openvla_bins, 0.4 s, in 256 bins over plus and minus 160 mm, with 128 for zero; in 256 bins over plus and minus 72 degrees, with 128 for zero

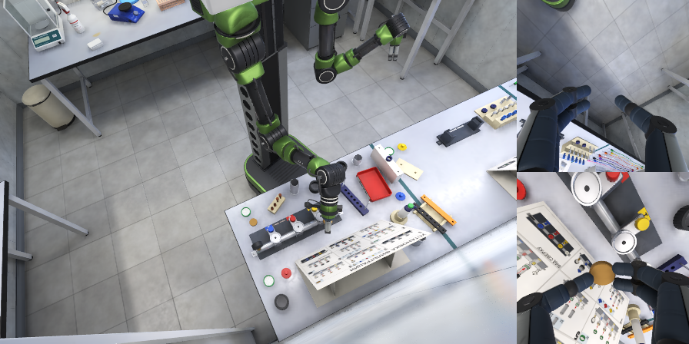R 269 187 1086, 18 52 83, 15 -85 50, 23, tips 0 -20 129, 12 20 131, -12 20 131. L 676 -590 1403, 30 41 86, 30 -90 33, 34, tips 0 26 145, 12 -25 146, -12 -25 146. Base. Camera 1218, -10 -48 -87

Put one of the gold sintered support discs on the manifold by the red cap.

81 133 138 130 135 141 17 128 128 128 128 128 128 128 128 128 128 128 128 128 128 128 69 128 128 128 128 128 128 128 128 128 128 128 128
